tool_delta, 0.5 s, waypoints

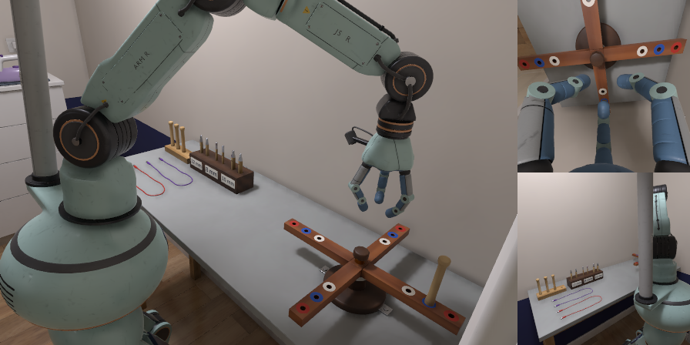R 251 347 571, 1 100 0, 99 -1 11, 40, tips 0 -28 146, 24 14 146, -24 14 147. Base. Camera 575, 1 44 90, 100 -3 0

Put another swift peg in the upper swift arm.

R670396506501500498501t500500500i500500500m500500500 B500500500
